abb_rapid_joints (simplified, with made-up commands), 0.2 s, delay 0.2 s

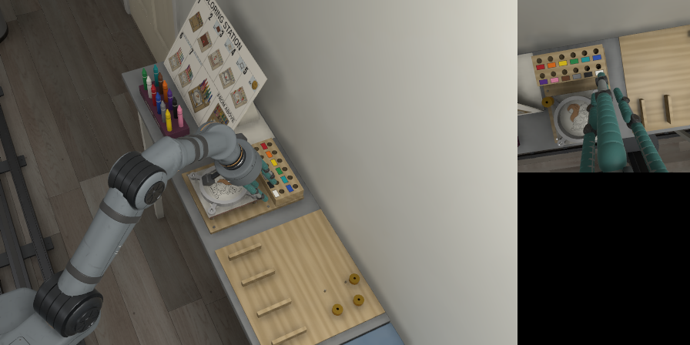R joints -23 -3 42 77 -28 43 -9, 732 263 957, 45 3 -89, 52 -82 23, 42. Torso joints 739. Base. Camera 287 -559 2295, 27 52 -81, 91 -41 4
MoveAbsJ [-23.0,-3.0,42.4,76.9,-27.7,42.9,-9.0], v10, fine, tool0;
g_MoveTo 41.9;
Set_torso [738.8];
Set_base [0.0,0.0,0.0];

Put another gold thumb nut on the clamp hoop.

MoveAbsJ [-15.6,-1.3,38.2,87.0,-23.6,35.0,-12.4], v300, fine, tool0;
